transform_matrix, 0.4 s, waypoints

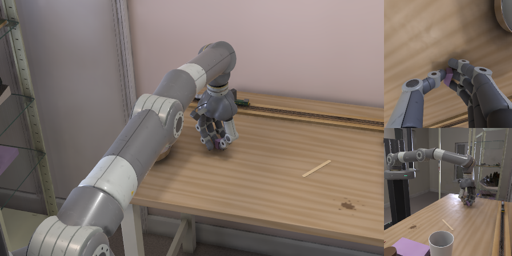R 665 509 39, 3 2 -100, -19 98 2, 10, tips 0 -17 175, 30 9 177, 0 17 178, -30 13 177. Camera -107 -823 1131, 38 74 -56, 88 -48 -4
matrix: -0.981 -0.193 0.032 0.665 -0.193 0.981 0.022 0.509 -0.036 0.016 -0.999 0.039; gripper: 0.010; thumb: 0.000 -0.017 0.175; index: 0.030 0.009 0.177; middle: 0.000 0.017 0.178; ring: -0.030 0.013 0.177

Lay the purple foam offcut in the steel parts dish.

matrix: -0.925 -0.380 0.001 0.622 -0.380 0.925 0.000 0.534 -0.001 -0.001 -1.000 0.088; gripper: 0.000; thumb: 0.000 -0.015 0.175; index: 0.030 0.009 0.178; middle: 0.000 0.015 0.177; ring: -0.030 0.013 0.178
